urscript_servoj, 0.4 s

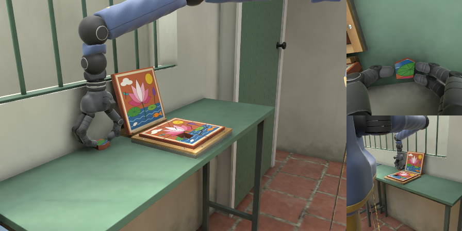R joints 92 30 -113 72 -70 8 94, 920 -265 818, 0 1 -100, 77 64 1, 47, tips 0 -36 159, 15 34 160, -15 34 160. Torso joints 706. Base. Camera 753 712 1189, -7 -96 -28, -100 8 -2
servoj([1.6128, 0.5259, -1.9650, 1.2649, -1.2152, 0.1391, 1.6393])
rq_move(176)
set_thumb([0.000, -0.036, 0.159])
set_index([0.015, 0.034, 0.160])
set_middle([-0.015, 0.034, 0.160])
set_torso([0.706])
set_base([0.000, 0.000, 0.0000])

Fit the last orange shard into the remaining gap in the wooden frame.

servoj([1.6141, 0.5264, -1.9644, 1.2652, -1.2167, 0.1394, 1.6387])
rq_move(191)
set_thumb([0.000, -0.032, 0.159])
set_index([0.015, 0.029, 0.160])
set_middle([-0.015, 0.029, 0.160])
set_base([0.000, 0.000, -0.0001])
